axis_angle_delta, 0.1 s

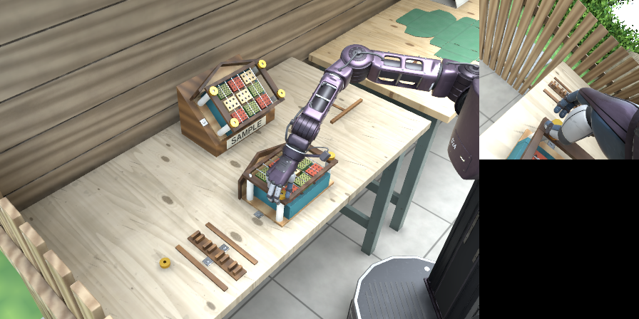R 584 31 121, 0 1 -100, 72 69 0, 22, tips 23 29 102, 20 63 105, 5 63 105, -8 34 56, -18 33 50. Base. Camera 719 923 1076, -1 -74 -67, -100 2 0

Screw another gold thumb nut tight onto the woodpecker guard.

position: -0.1 -0.7 0.0; rotation: -0.55 -0.33 0.76 0.4; gripper: 3.6; thumb: -3.1 -1.6 -0.2; index: 0.0 0.0 0.0; middle: 0.0 0.0 0.0; ring: 0.0 0.0 -0.1; little: 0.1 0.0 0.0
base: 0.0 -0.1 -0.2
